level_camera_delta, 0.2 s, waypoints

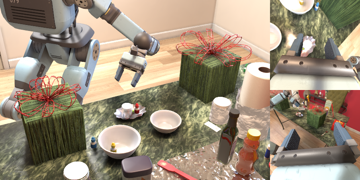R -760 430 1208, 88 7 -47, -43 -29 -85, 94. L -29 638 1066, -39 67 -64, -90 -11 43, 60. Camera 1572, 1 54 84, 100 -1 0

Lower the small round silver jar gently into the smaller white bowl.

R500500500 L504539499507486490500
